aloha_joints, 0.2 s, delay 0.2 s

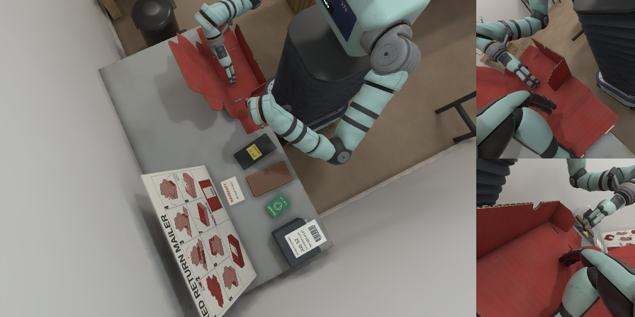R joints 40 18 -12 103 102 -123 -3, 469 -80 805, 1 2 -100, 2 100 2, 81, tips 12 -22 97, 18 98 99, 3 101 97. L joints 52 42 -25 109 120 -125 11, 461 155 861, 0 25 -97, 2 97 25, 80, tips 13 7 104, 17 -86 105, 4 -86 105. Torso joints 177. Base. Camera 660 413 1772, -8 -16 -98, -90 44 0
[0.912, 0.732, -0.428, 1.902, 2.093, -2.190, 0.184, 0.99, 0.013, 0.007, 0.104, 0.017, -0.086, 0.105, 0.004, -0.086, 0.105, 0.706, 0.311, -0.210, 1.799, 1.784, -2.151, -0.054, 1.00, 0.012, -0.022, 0.097, 0.018, 0.098, 0.099, 0.003, 0.101, 0.097, 0.177, 0.000, 0.000, 0.000]

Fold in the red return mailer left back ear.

[0.927, 0.711, -0.397, 1.804, 2.094, -2.220, 0.117, 1.00, 0.013, 0.007, 0.104, 0.018, -0.086, 0.105, 0.004, -0.086, 0.105, 0.694, 0.297, -0.211, 1.774, 1.759, -2.146, -0.083, 1.00, 0.012, -0.015, 0.100, 0.017, 0.096, 0.100, 0.003, 0.098, 0.099, 0.176, 0.000, 0.000, 0.000]
